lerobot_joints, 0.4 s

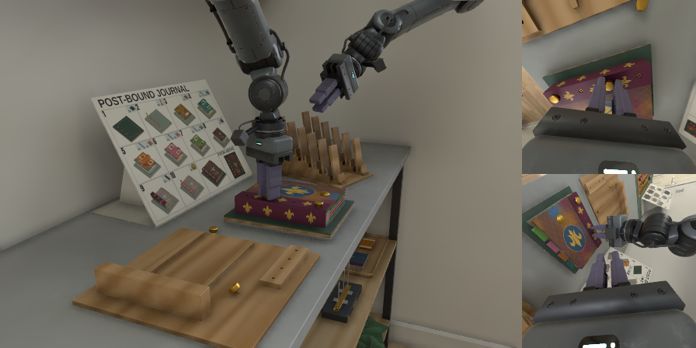R joints 5 75 -44 130 -21 0 133, 337 -145 1061, 30 79 -54, 16 52 84, 13. L joints 74 7 -116 85 -61 -14 51, 391 12 893, 0 0 -100, 89 -46 0, 17. Torso joints 662. Base. Camera 23 872 1220, 39 -87 -29, -91 -41 -1
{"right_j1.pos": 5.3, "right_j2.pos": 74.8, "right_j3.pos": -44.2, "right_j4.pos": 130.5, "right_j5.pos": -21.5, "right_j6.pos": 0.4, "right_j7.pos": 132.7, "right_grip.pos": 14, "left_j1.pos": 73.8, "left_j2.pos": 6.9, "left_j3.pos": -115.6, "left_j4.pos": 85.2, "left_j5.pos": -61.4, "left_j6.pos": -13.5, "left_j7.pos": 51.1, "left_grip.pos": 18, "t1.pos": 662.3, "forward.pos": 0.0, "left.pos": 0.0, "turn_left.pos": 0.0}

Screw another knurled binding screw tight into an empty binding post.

{"right_j1.pos": 5.3, "right_j2.pos": 74.8, "right_j3.pos": -44.2, "right_j4.pos": 130.5, "right_j5.pos": -21.5, "right_j6.pos": 0.4, "right_j7.pos": 132.7, "right_grip.pos": 14, "left_j1.pos": 81.1, "left_j2.pos": 2.4, "left_j3.pos": -126.6, "left_j4.pos": 87.1, "left_j5.pos": -52.8, "left_j6.pos": -7.2, "left_j7.pos": 3.7, "left_grip.pos": 11, "t1.pos": 661.8, "forward.pos": -0.1, "left.pos": -0.1, "turn_left.pos": 0.0}
